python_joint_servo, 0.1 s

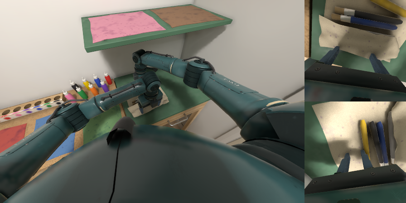R joints 72 5 -82 45 77 -83 -61, 572 -56 815, -7 4 -100, -98 -18 6, 33. L joints 57 1 -76 87 51 -100 96, 400 -73 830, 8 2 -100, 29 -96 1, 93. Torso joints 390. Base. Head -13 54. Camera 100 -16 1308, 57 -13 -81, -22 -97 0
right.servo_j([1.258, 0.091, -1.436, 0.783, 1.348, -1.452, -1.065])
right.gripper.move(0.033)
left.servo_j([0.992, 0.010, -1.333, 1.518, 0.885, -1.738, 1.671])
left.gripper.move(0.093)
torso.move(0.390)
base.move(0.000, 0.000, 0.000)
head.move(-0.226, 0.945)

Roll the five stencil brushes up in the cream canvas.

right.servo_j([1.250, 0.115, -1.441, 0.836, 1.337, -1.446, -1.035])
right.gripper.move(0.039)
left.servo_j([0.992, 0.010, -1.332, 1.517, 0.885, -1.738, 1.670])
